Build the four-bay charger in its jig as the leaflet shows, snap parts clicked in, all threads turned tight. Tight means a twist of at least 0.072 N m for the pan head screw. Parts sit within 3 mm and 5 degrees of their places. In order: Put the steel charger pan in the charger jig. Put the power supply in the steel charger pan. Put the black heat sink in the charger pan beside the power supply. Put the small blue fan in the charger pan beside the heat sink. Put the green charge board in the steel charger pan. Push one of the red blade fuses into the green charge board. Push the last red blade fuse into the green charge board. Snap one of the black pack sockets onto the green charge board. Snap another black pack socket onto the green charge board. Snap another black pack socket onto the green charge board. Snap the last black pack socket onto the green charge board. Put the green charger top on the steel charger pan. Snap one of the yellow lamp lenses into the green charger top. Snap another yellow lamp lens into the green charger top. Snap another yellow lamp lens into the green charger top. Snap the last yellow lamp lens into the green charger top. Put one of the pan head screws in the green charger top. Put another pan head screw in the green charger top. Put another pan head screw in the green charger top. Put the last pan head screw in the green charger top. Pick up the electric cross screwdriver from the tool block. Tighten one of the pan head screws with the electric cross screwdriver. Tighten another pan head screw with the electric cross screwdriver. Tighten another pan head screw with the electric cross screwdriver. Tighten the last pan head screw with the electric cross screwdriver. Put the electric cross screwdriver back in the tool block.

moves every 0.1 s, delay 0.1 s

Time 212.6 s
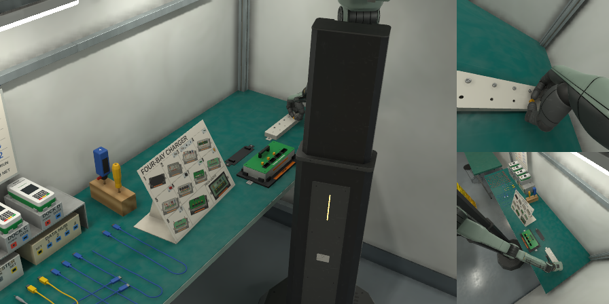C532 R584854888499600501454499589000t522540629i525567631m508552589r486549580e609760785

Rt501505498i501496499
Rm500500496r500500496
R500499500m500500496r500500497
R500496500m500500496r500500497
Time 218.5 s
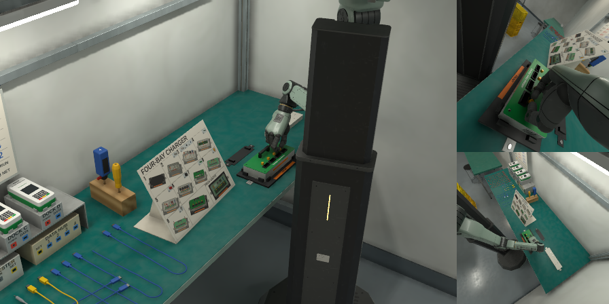C532 R559846803498600499444498417003t522539628i525568630m508554576r486552568e604772754

R500491501t500495500i499508500r500497508
R500484505500503500500t500498500m500500507r500498508
R500484521500512500500m499500507r500499506
R500488539500522499500
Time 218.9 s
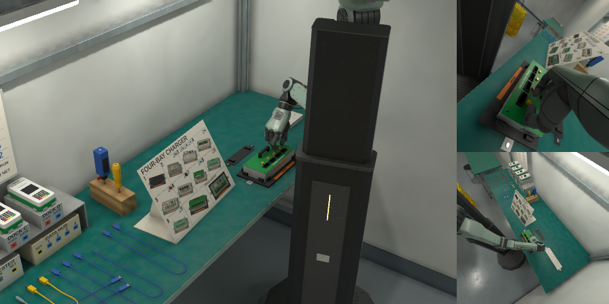C532 R559841805498600499440498420012t522534628i524577630m508553584r486548577e604772755

R500494555500531499500m500500504r500500502
R500498564500536500500i500501501m500500502
R501500567500538500500
R501500567501539500500
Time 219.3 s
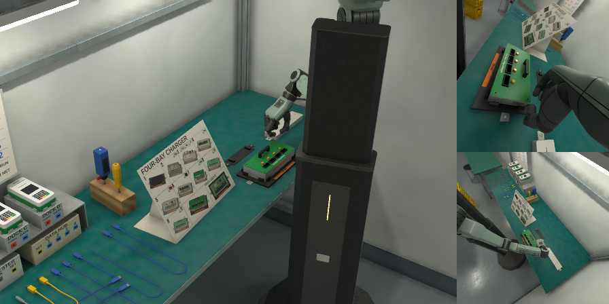C532 R559839830499600498410498457012t522534628i524578630m508552589r486548579e604768768

R500503567502539499500
R500509564502536499500
R500519550502528500500
R500528533503519500500
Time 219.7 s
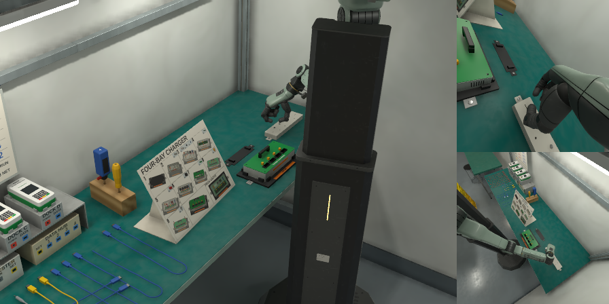C532 R559842858500600498401500512012t522534628i524578631m508552590r486548579e604762781

R500526516503510500500
R500518505502504500500
R500510500
hold
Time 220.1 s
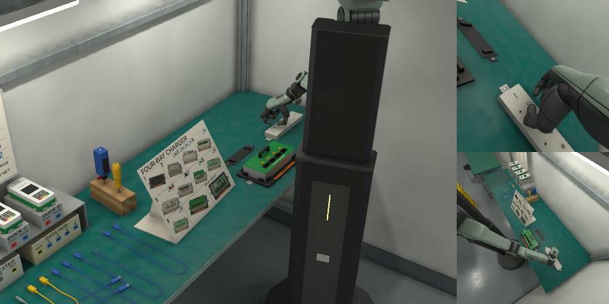C532 R559852865499600499403500525012t522534628i524578631m508552590r486548579e603759785

hold
hold
hold
hold
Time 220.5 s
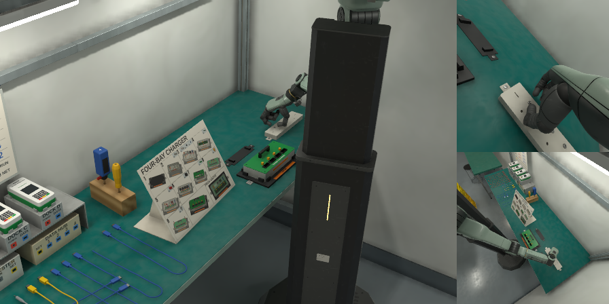C532 R559852865499600500403499525012t522534628i524578631m508552590r486548579e603760785

hold
R500504499t500503501i500496500
R499508499t500504501i500495500
R499506500t500504500i500494499
R500502500t500503500i501494500
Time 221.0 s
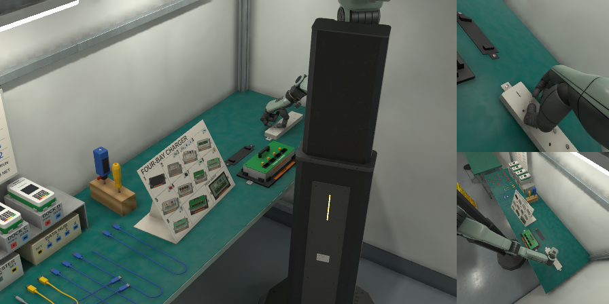C532 R558854865499600500403499525006t522538629i524574631m508552590r486548579e603759786

Ri501495500
Rt500502500i501495500
Rt500502500i501495500
Rt500503500i500495500
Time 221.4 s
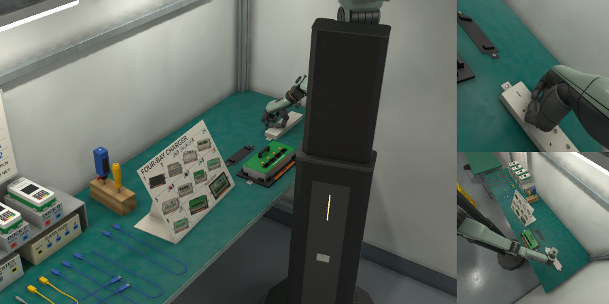C532 R559854865499600500403499525001t522540629i525568631m508552590r486548579e603759786

Rt500504500i500495500
Rt500505500
Rt500505500i500499500
Rt500502498i501497498m500500499
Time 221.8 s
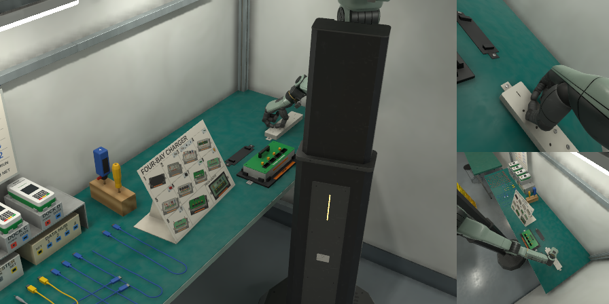C532 R559854865499600500403499525000t522543630i525565632m508552589r486548579e603759786

Rt500502498i501495497m500500497r500500497
Rm500500496r500500496
R500500500t501505498i501494497m500500496
R500496500i501494497m500500496r500500497
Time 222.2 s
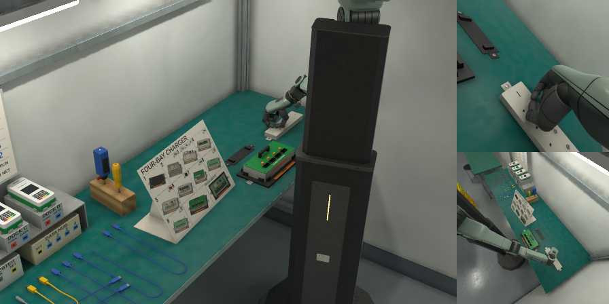C532 R558854865499600500403499525000t522543629i525564631m508553586r486548576e603759786

R500491500t501507497i501493497m500500496r500500497
R500486500i501493496m500500496r500500497
R500483500t501508496i501492496m500500496r500501497
R499479497500499500500t501509496m500500496r500501497
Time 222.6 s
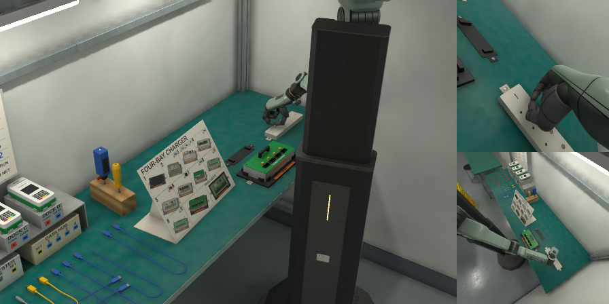C532 R558849865499600501403499525000t522543629i525564631m508553581r486549572e603761783

R496477491500497500500
R490480475500490500500i502492495m500501497r500501497
R483485457499483499500
R478492445499479499500
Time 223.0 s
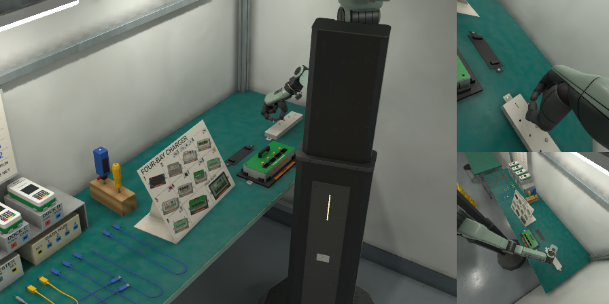C532 R554840854500600501401500511000t522543629i525564631m508553577r486550569e603766773

R475498440499477500500m500501499r500502498
R475501438499476501500
R475500438499475501500
R475500438499475500500
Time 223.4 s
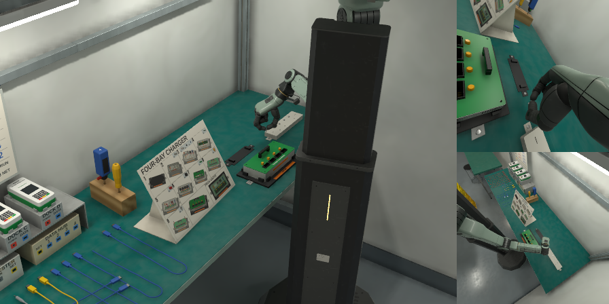C532 R544839827500600501403500475000t522543629i526564632m508554576r486552567e602771759

R475501438499476500500
R475501437499476500500
R475501437498476500500
R475501438498476500500
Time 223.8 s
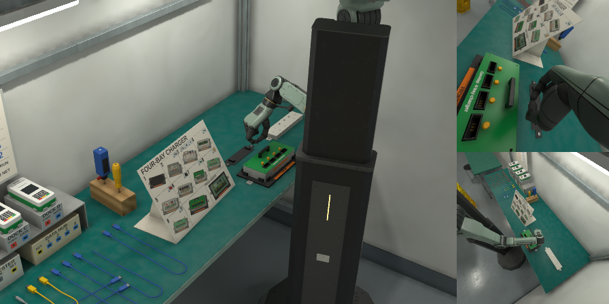C532 R533839799501600501418501442000t522543629i526564632m508554576r486552567e601773749

R476501440499476501500
R479502447499479501500
R483504457498483501500
R489507474498490501500
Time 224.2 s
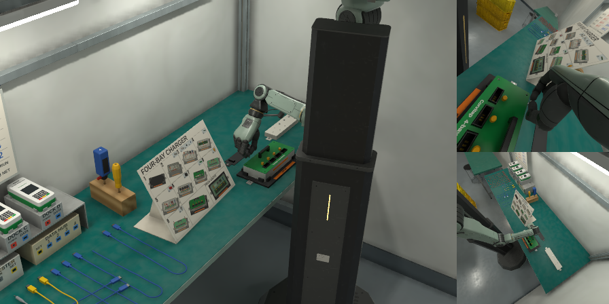C532 R524840777500600501440501420000t522543629i526564632m508554576r486552567e600773744

R495509489499496501500
R499507497
R500502499499499500500
hold
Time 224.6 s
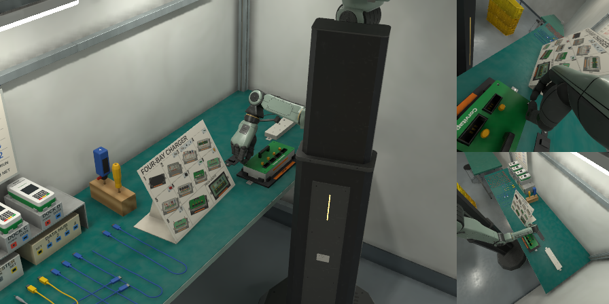C532 R523843774500600500444500417000t522543629i526564632m508554576r486552567e599773744

R499500500t503509496
hold
hold
hold
